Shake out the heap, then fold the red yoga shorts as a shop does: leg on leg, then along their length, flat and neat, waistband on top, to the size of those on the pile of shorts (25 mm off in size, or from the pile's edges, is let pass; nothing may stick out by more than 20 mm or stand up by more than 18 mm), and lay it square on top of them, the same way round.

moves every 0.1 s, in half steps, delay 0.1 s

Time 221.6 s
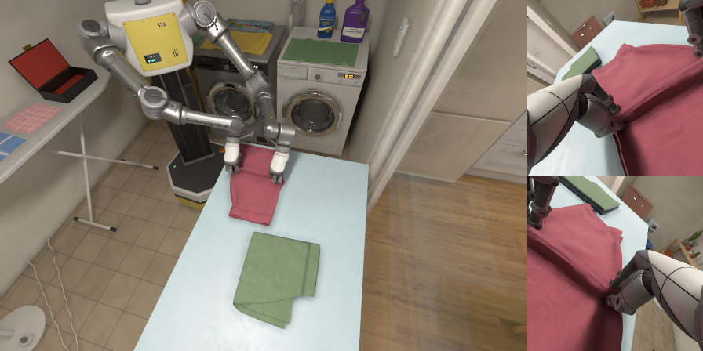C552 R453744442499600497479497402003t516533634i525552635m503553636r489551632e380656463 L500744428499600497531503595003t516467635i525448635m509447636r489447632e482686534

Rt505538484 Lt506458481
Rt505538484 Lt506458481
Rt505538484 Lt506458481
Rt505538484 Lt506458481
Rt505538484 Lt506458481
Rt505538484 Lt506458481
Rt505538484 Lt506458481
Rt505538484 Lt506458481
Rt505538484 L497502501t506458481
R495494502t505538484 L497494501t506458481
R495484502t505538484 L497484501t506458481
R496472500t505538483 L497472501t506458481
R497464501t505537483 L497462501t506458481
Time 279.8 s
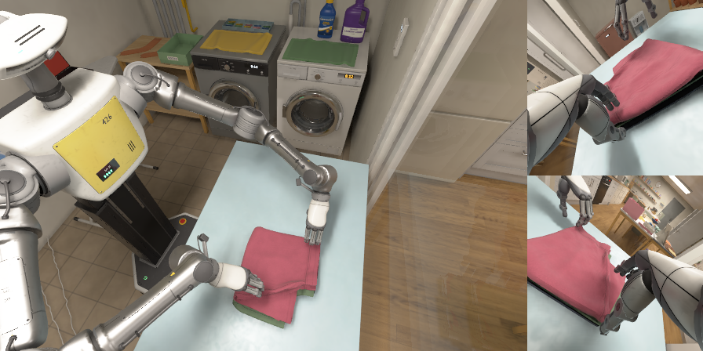C552 R470716305507600499598493483103t509490633i525611635m507613635r489613632e387639246 L529728352497599487521514597045t514480634i524418635m507419635r489418631e474663437

L462510514
L485520505
L496526498
L498526499500500500500
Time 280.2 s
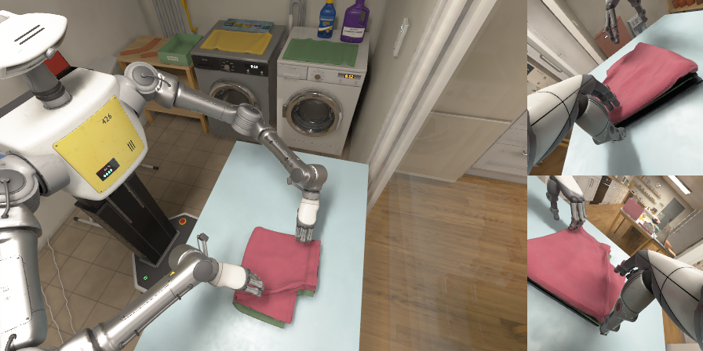C552 R470715305507600499598493483103t509490633i525611635m507613635r489613632e387639246 L522731355497599486521514597045t514480634i524418635m507419635r489418631e472667446

L499522502
L497516503
L497508501
L497500501
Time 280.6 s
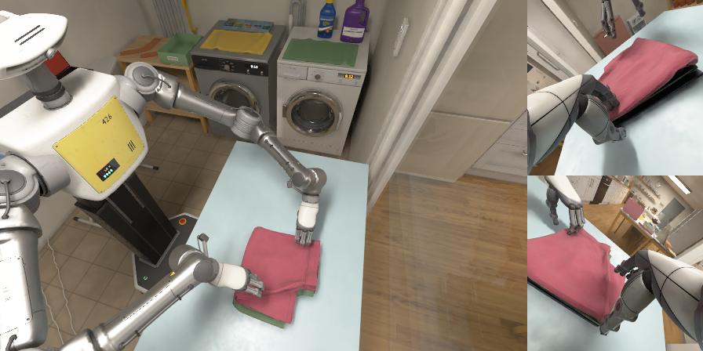C552 R470715305507600499598493483103t509490633i525611635m507613635r489613632e387639246 L522736355497599486521514597045t514480634i524418635m507419635r489418631e471669444

L500486500
L499474502
L497462501
L493458501
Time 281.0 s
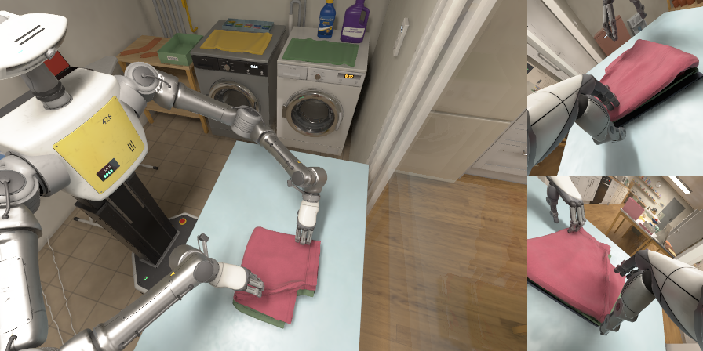C552 R470716305507600499598493483103t509490633i525611635m507613635r489613632e387639246 L523733355497599486521514597045t514480634i524418635m507419635r489418631e471669445

L476468505500498500500
L454484511
L435494516500496500500e484510554
L421494517
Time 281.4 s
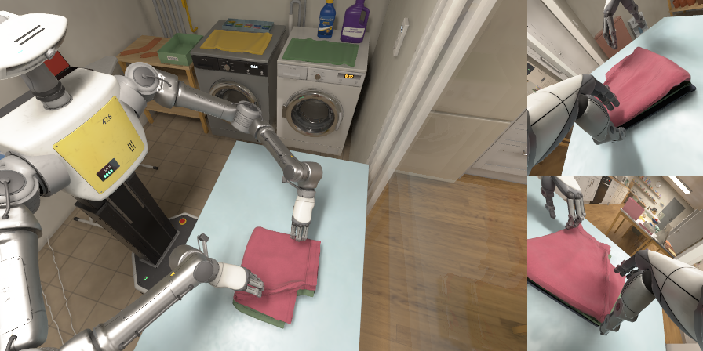C552 R470716305507600499598493483103t509490633i525611635m507613635r489613632e387639246 L517727356497599487519514597045t514480634i524418635m507419635r489418631e471668452

L414494519499496502500
L412494520499496502500
L414494519
L418494516500498500500
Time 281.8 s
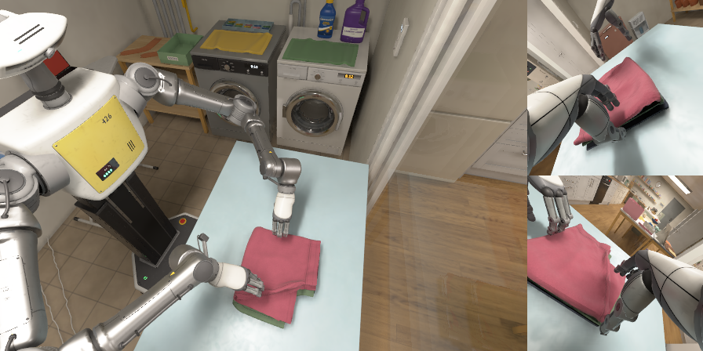C552 R470715305507600499598493483103t509490633i525611635m507613635r489613632e387639246 L499726360498599486516514598045t514480634i524418635m507419635r489418631e465671465

L427494513499496502500
L443496513
L466496508
L486498503500500500500
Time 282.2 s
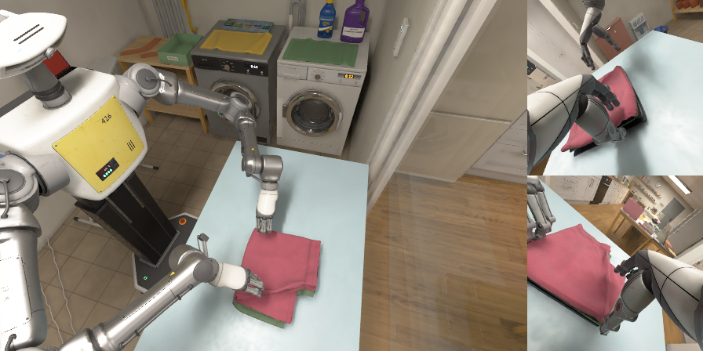C552 R470715305507600499598493483103t509490633i525611635m507613635r489613632e387639246 L486725363498599486514514598045t514480634i524418635m507419635r489418631e459674474

hold
hold
L500498500
hold
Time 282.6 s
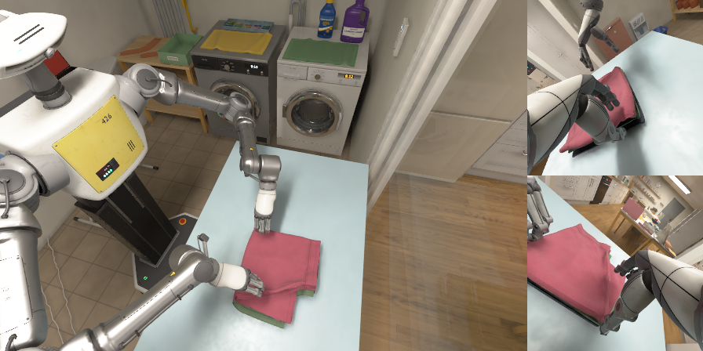C552 R470716305507600499598493483103t509490633i525611635m507613635r489613632e387639246 L485725362498599486514514598045t514480634i524418635m507419635r489418631e459674475

L500500500
L503500499
hold
hold
hold
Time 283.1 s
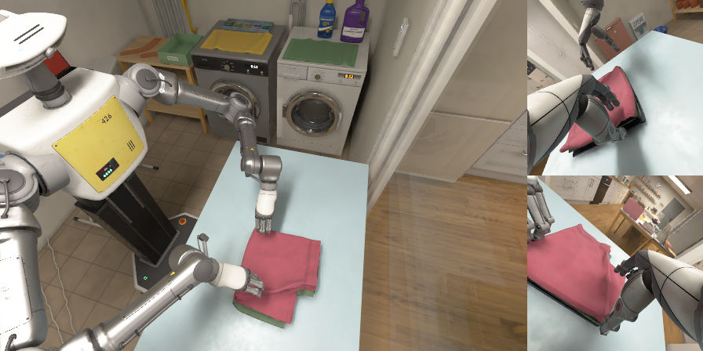C552 R470715305507600499598493483103t509490633i525611635m507613635r489613632e387639246 L486726362498599486514514598045t514480634i524418635m507419635r489418631e459674474

L489510506
L483522510
L486526507
L494524504
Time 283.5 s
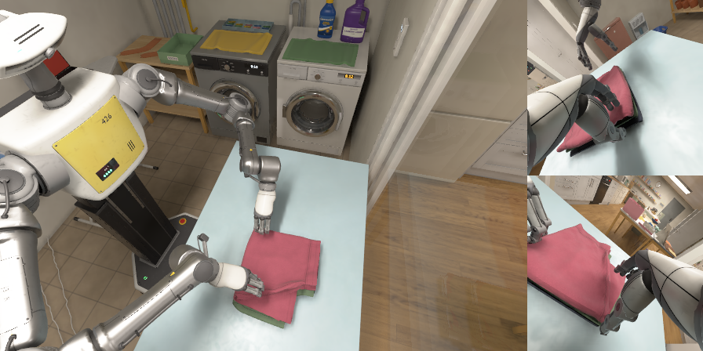C552 R470716305507600499598493483103t509490633i525611635m507613635r489613632e387639246 L484728363498599486514514598045t514480634i524418635m507419635r489418631e458675475

L497524501
L498524499
L498518499
L497512501
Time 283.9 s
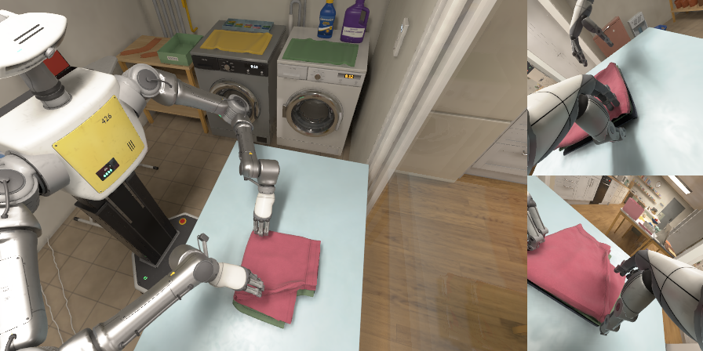C552 R470716305507600499598493483103t509490633i525611635m507613635r489613632e387639246 L484733363497599486514514598045t514480634i524418635m507419635r489418631e456678475

L497508501
L499508502
L499506502i501500500
hold
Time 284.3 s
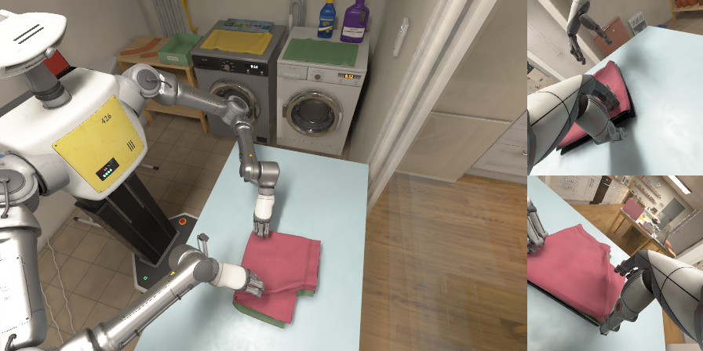C552 R470715305507600499598493483103t509490633i525611635m507613635r489613632e387639246 L484735363498599486514514598045t514480634i525418635m507419635r489418631e456678474

hold
Li500501500
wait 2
L497496501
L499492502
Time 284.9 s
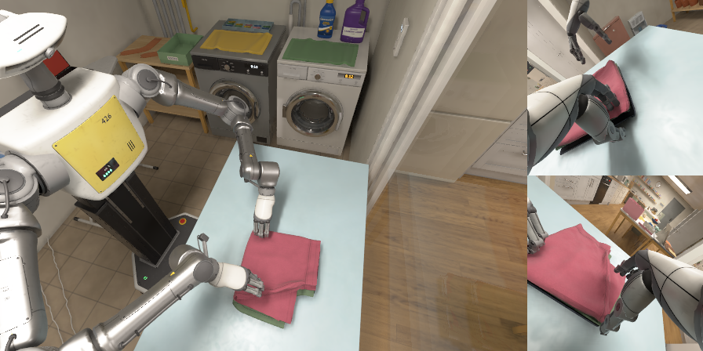C552 R470715305507600499598493483103t509490633i525611635m507613635r489613632e387639246 L484736363498599486514514598045t514480634i525418635m507419635r489418631e456678474

L501488503m499500500
L502486501i500501501
L500480500
L497472501m501500500
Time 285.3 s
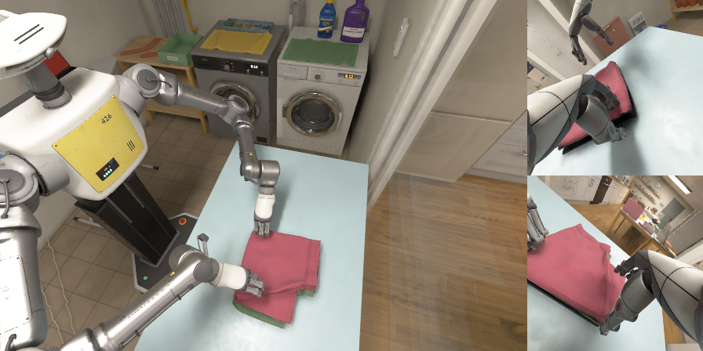C552 R470715305507600499598493483103t509490633i525611635m507613635r489613632e387639246 L484733364498599486514514598045t514480634i525419636m506419635r489418631e456678475

L497466501
L498468499i500500499
L498480499
hold
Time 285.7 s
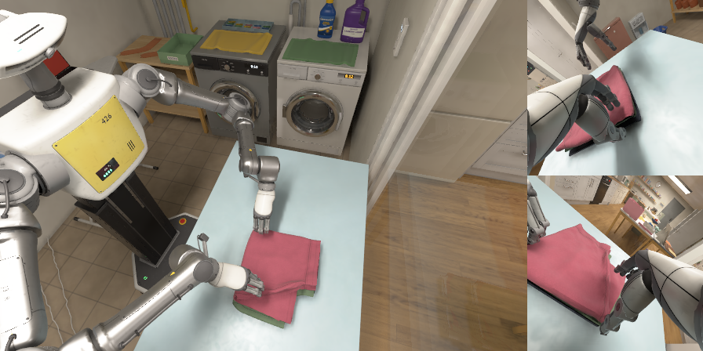C552 R470715305507600499598493483103t509490633i525611635m507613635r489613632e387639246 L484727363498599486514514598045t514480634i525419636m507419635r489418631e458675476

hold
L498494499500494500500
L496488498500488500500
L494486498501486498500
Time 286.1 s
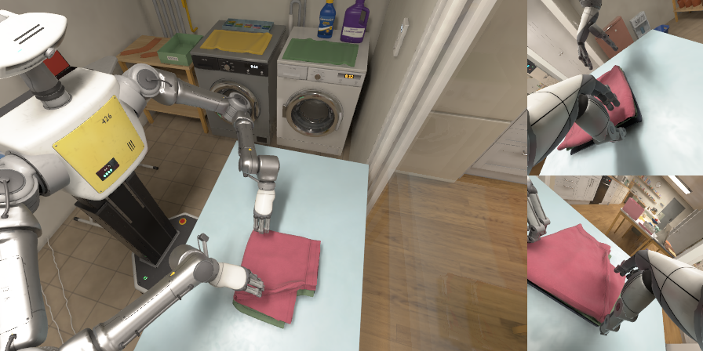C552 R470716305507600499598493483103t509490633i525611635m507613635r489613632e387639246 L484727363498599486511514598045t514480634i525419635m507419635r489418631e458675476

L497486497501484498500
L497484497502480501500
L495484496502478501500
L493484495503476499500
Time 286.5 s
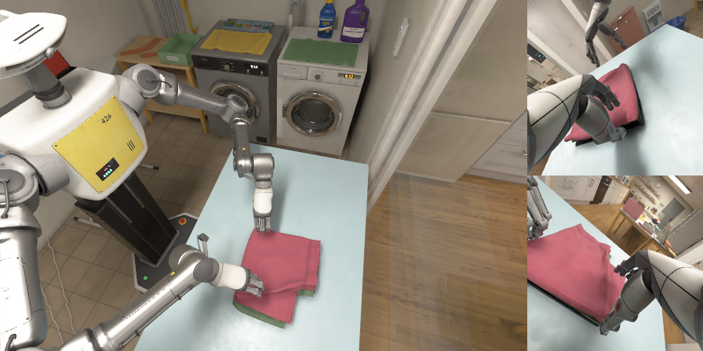C552 R470715305507600499598493483103t509490633i525611635m507613635r489613632e387639246 L484723363500599487498513599045t514480634i525419635m507419635r489418631e455678476

L494484493503476499500
L496484494502474501500
L494484493500472500500
L494488493501470498500
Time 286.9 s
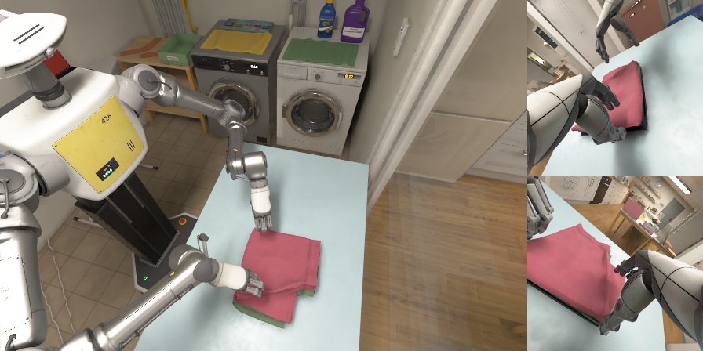C552 R470715305507600499598493483103t509490633i525611635m507613635r489613632e387639246 L483720361501599489480511597045t514480634i525419635m507419635r489418631e451683474

L495488491503468499500
L494492493502466501500
L493492491502466501500
L493492491502466501500
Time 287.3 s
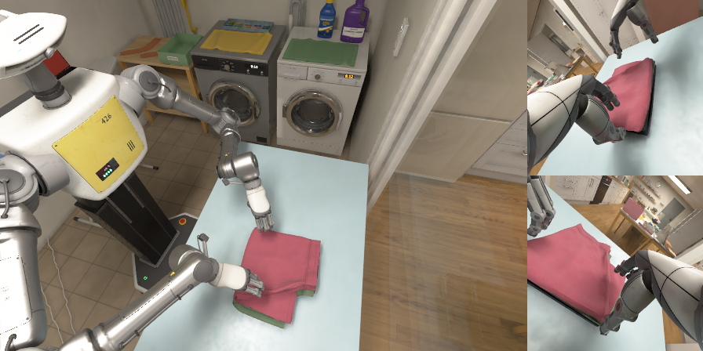C552 R470715305507600499598493483103t509490633i525611635m507613635r489613632e387639246 L483719360504599490457510590045t514480634i525419635m507419635r489418631e446690470

L493492491503466499500
L492494492503466499500
L490494492502466501500
L491494490502466501500
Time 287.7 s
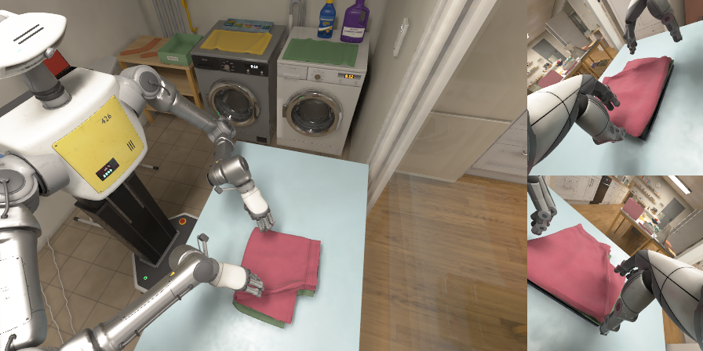C552 R470715305507600499598493483103t509490633i525611635m507613635r489613632e387639246 L482717358505600493436509576045t514480634i525419635m507419635r489418631e440697462

L491496490502466501500
L491496490502466501500
L493496491502466501500
L493496491502468501500
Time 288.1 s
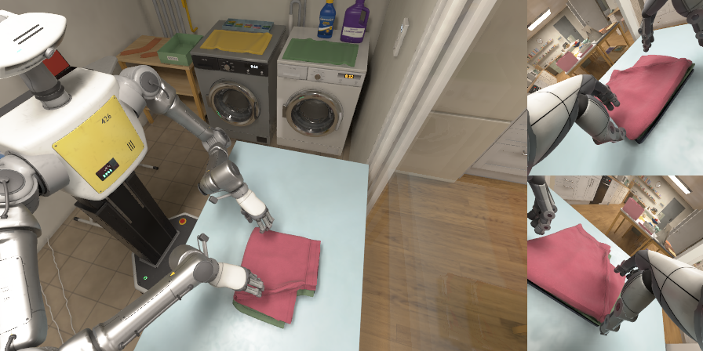C552 R470716305507600499598493483103t509490633i525611635m507613635r489613632e387639246 L480716356506600495419508558045t514480634i525419635m507419635r489418631e435703452

L493498491502470501500
L492498492502472501500e493506458
L494498493502474501500
L496498494502478501500
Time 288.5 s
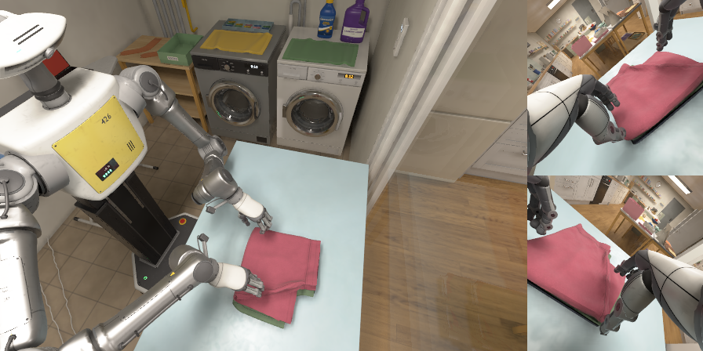C552 R470716305507600499598493483103t509490633i525611635m507613635r489613632e387639246 L479716354505600497408506539045t514480634i525419635m507419635r489418631e431705443

L495498496502480501500
hold
L497498501500496500500
hold
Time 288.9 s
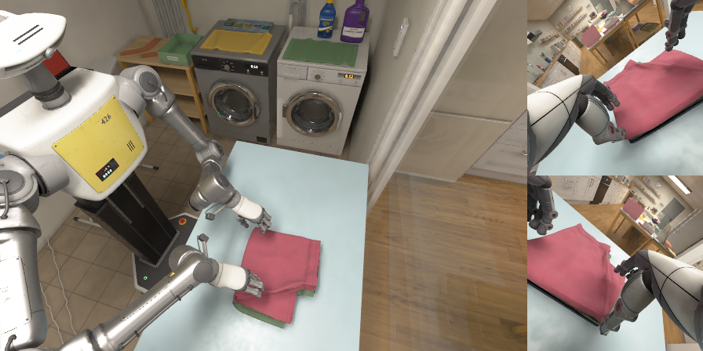C552 R470716305507600499598493483103t509490633i525611635m507613635r489613632e387639246 L478716353505600498404505528045t514480634i525419635m507419635r489418631e429706437

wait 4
L498498504
hold
hold
hold
R516502504 L495504502
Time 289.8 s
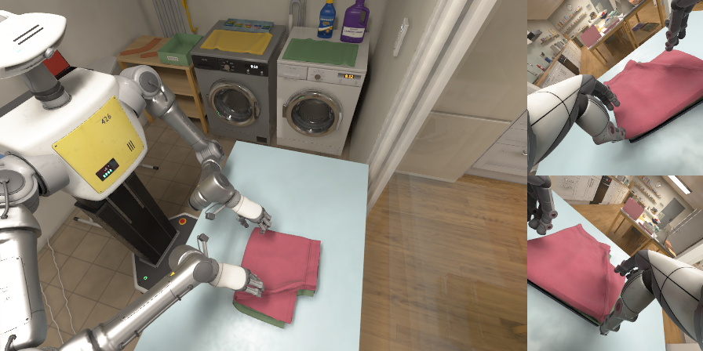C552 R470716305507600499598493483103t509490633i525611635m507613635r489613632e387639246 L478716353505600498404505528045t514480634i525419635m507419635r489418631e429706437

R534508507499500502500 L492508503
R549512514 L491512505
R557512515501500503500 L492514508
R563514515501500503500 L491518507
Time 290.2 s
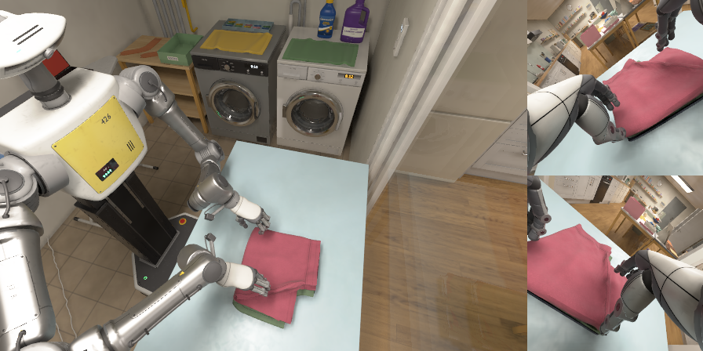C552 R476717306506600499598494483103t509490633i525611635m507613635r489613632e392640249 L477718353505600498404505528045t514480634i525419635m507419635r489418631e428707438

R566516514501500503500 L489518506
R569516516498502504500 L486518507
R571518516498502504500 L486518507
R571516516501500503500 L488520508
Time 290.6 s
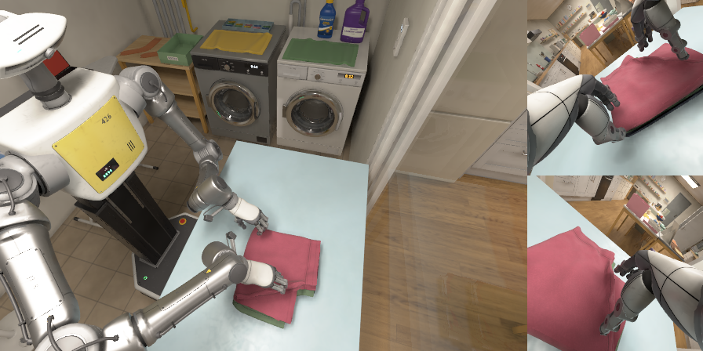C552 R490721309503600499598497482103t509490633i525611635m507613635r489613632e402642257 L475722354505600498404505528045t514480634i525419635m507419635r489418631e425708440

R567516515501500503500 L491520507
R564514513 L489516506
R560514512500500500500 L489514506
R550512510500500500500 L490514504
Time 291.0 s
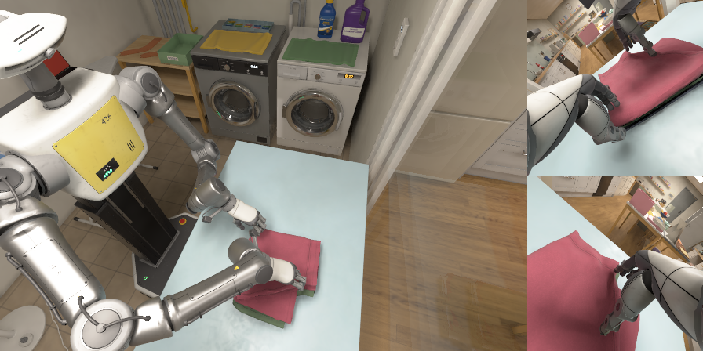C552 R504725312499600500598501482103t509490633i525611635m507613635r489613632e413645268 L473726356505600498404505528045t514480634i525419635m507419635r489418631e422709442

R539512510500500500500 L492514503
R524518505 L495516502
R507524503 L497522501e501500507
R497526501 L497524501e501498507
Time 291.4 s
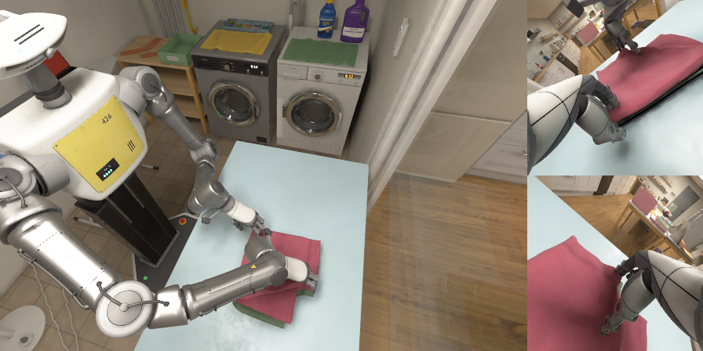C552 R513729314498600500598502482103t509490633i525611635m507613635r489613632e418647276 L472729356505600498404505528045t514480634i525419635m507419635r489418631e420710444

R496524500 L497522501
R496520498 L497518501
R497516501 L497516501
L499510502m499500500
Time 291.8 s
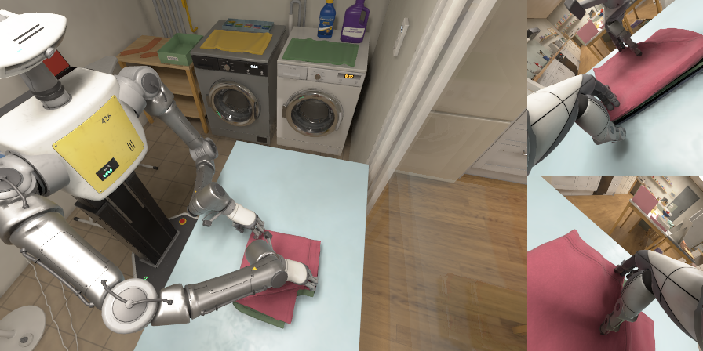C552 R513734313499600500598501482103t509490633i525611635m507613635r489613632e418650277 L472734356505600498404505528045t514480634i525419635m507419635r489418631e420710445

Rm500499500 Li500499500
hold
R497500501i500502499
R497492501 L498494499
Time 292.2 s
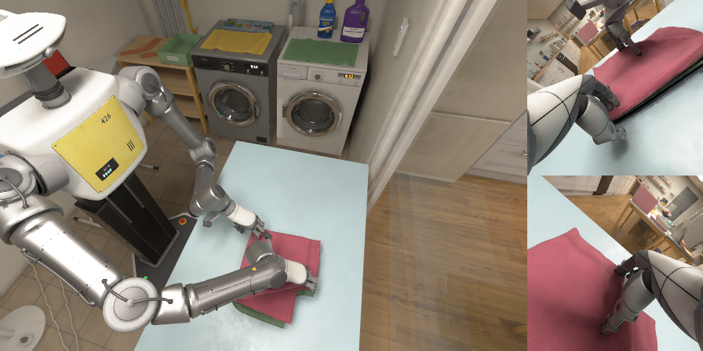C552 R513735313499600500598501482103t509490633i525611635m506613635r489613632e418650278 L472735356506600498404506528045t514480634i525419635m506419635r489418631e419710446

R497480501i500503499 L497482501i500499501
R497464501i500505498 L499468502i500499501m500499501
R494456500i500503499 L498460499
R468468493 L492470482
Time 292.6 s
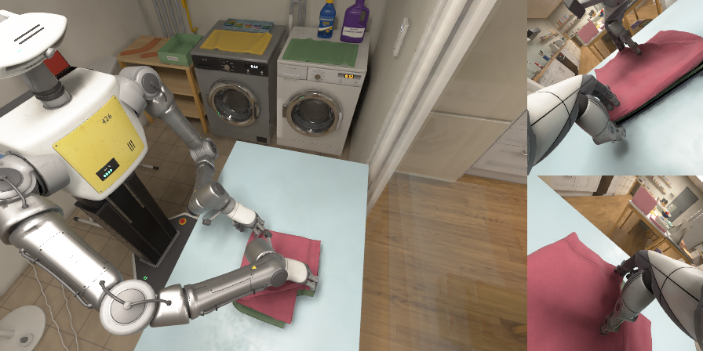C552 R513730313499600500598501482103t509490633i525611635m507612635r489613632e418648276 L472731356505600498404505528045t514480634i525418636m506418636r489418631e420710445

R440486488 L486488466e515496465
R425496482 L485496457m500501499e526490468
R430502482 L484500459e533486473
R454512490501500503500 L491510475e521490485
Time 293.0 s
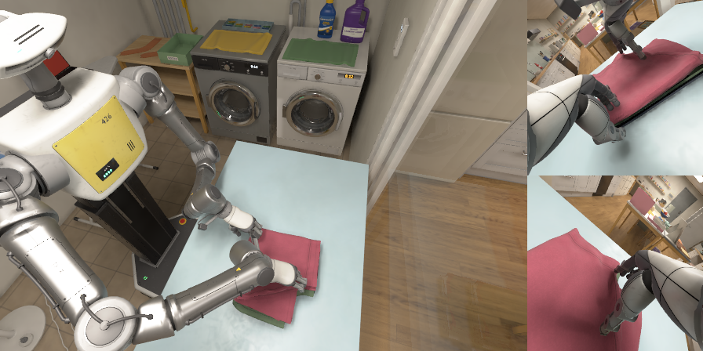C552 R502727310500600500598500482103t509490633i525610635m507612635r489613632e412645267 L470728349505600498404506528045t514480634i525418636m506419635r489418631e423709439

R483520499 L496522494
R498524504 L498524504
R498522504 L500522504
R497520501 L499518502
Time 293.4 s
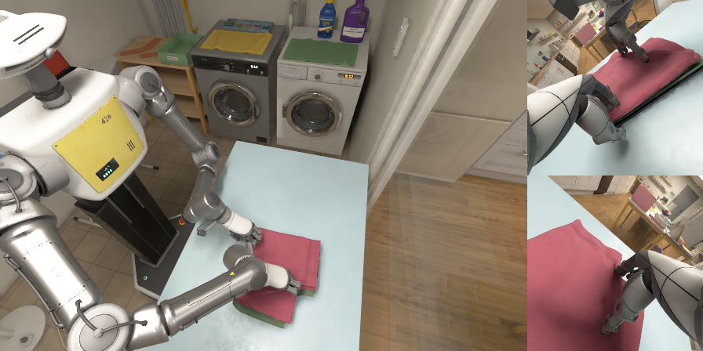C552 R498732310498600500598502482103t509490633i525610635m507612635r489613632e409647265 L469733347505600498404505528045t514480634i525418636m506419635r489418631e425708438

R497514501 L497516501
R497508501 Li500500499
L499504502m501499501
hold
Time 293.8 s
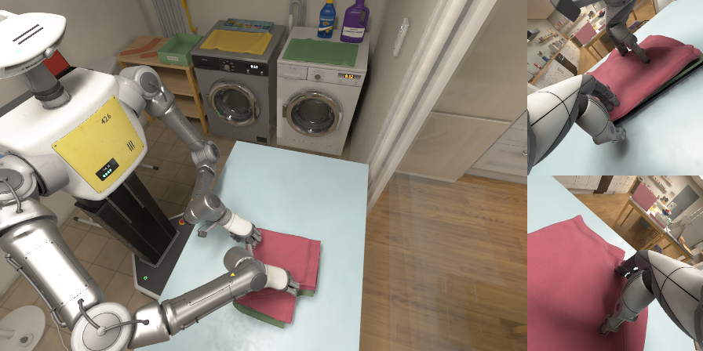C552 R498735310498600500598502482103t509490633i525611635m507612635r489613632e409649266 L469735347506600498404506528045t514480634i525418635m506419635r489418631e424709439

Ri500502499 Li500501500
Ri500503499
hold
hold
Ri501502499 Lm500499501
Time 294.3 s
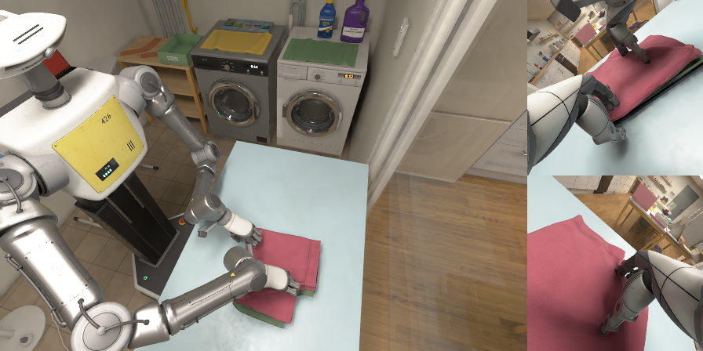C552 R498735310498600500598502482103t509490633i525612635m507613635r489613632e409649266 L469735347506600498404506528045t514480634i525419635m507419635r489418631e424709439

R499494502 L499498502
R499486502 L499488502
R499474502i500504499e501496498 L497476501m500498500
R499462502i500503499 L497464501i499500501
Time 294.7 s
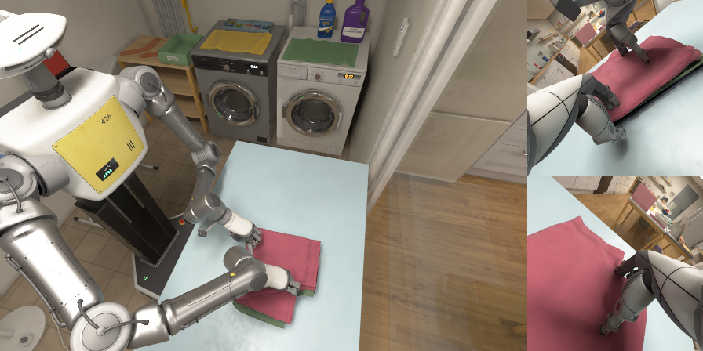C552 R498733310498600500598502482103t509490633i525610636m507612635r489613632e409648265 L469734347505600498404506528045t514480634i525419635m507419636r489418631e424709439

R488462497 L510462506
R470478488i500501500 L537476520501500503500m500501500
R455494484 L559490529502500505500i501500500e541482517
R450500479 L567494532e543480522
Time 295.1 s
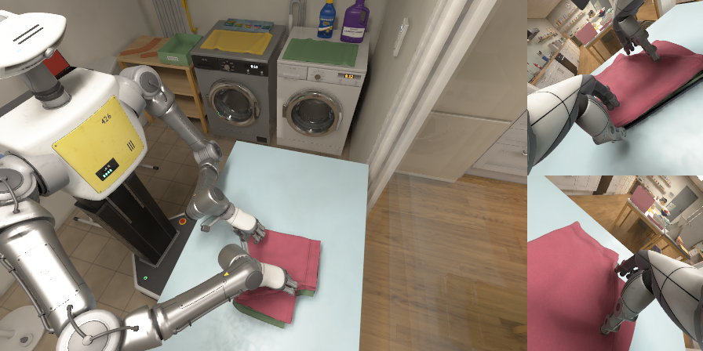C552 R494727308499600500598501482103t509490633i525612635m507612635r489613632e407645262 L474728350504600499404504528045t514480634i524419636m507418636r489418631e427708438

R459506485 L566492534501500503500
R477516493 L564492533500500504500
R491522501 L561494525500500504500
R499524502 L555498508
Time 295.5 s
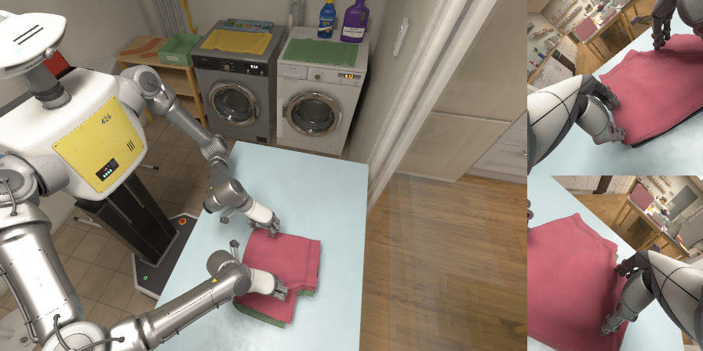C552 R488730305499600500598501482103t509490633i525612635m507612635r489613632e401646257 L488727356500600500404500528045t514480634i525419636m507419636r489418631e434704443

R499522502 L551500491
R497518501 L554498484500500500500
R497512501 L560498479501500503500
L567498478e543468468
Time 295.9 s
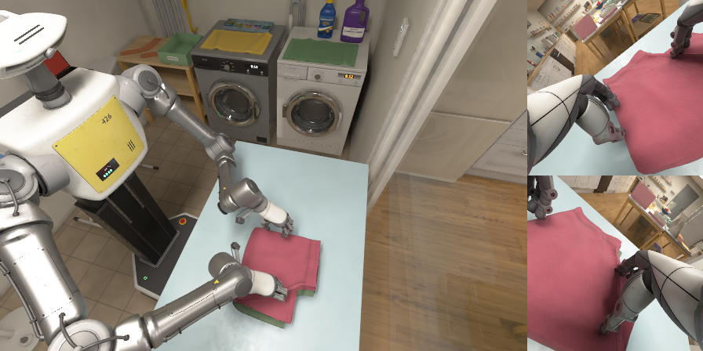C552 R488734305498600500598502482103t509490633i525613635m507612635r489613632e401648258 L500727354499600500404499528045t514480634i525419636m507419636r489418631e440700440

L569500479e543466468
L568500483500500500500e539468468
R497496501 L561500482e533472468
R497486501 L554498485
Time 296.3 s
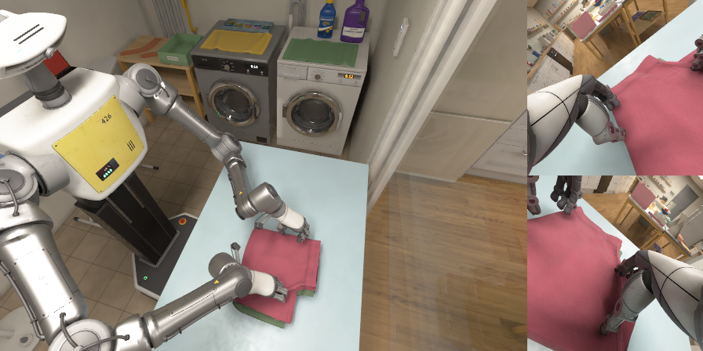C552 R488735305499600500598501482103t509490633i525613635m507612635r489613632e401649258 L514728349497600501404497528045t514480634i525419636m507419636r489418631e449694434

R499474502 L537504489500500500500
R499462502i500499500 L517516496
R488462502 L502524501
R470478499 L497526503
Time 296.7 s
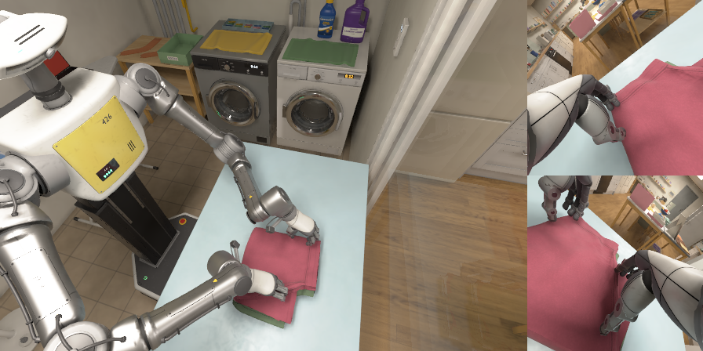C552 R488729305499600500598501482103t509490633i525612635m507612635r489613632e401646257 L521730347496600502404496528045t514480634i525419636m507419636r489418631e453690429

R451492497499500497500i500501500 L497522501
R437500496 L497518501
R434500492 L497512501
R441500495500500500500
